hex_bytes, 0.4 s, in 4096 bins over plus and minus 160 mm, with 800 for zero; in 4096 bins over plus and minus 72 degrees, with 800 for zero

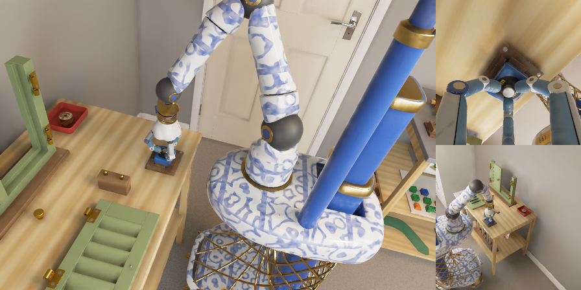R -65 780 774, -1 100 2, 99 1 -10, 26, tips 0 -22 133, 18 10 132, -18 10 132. Base. Camera 823, 10 68 73, 99 -14 0

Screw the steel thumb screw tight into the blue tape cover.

800800800800800800FB28008237F87CE7E47F48367E67F7800800800
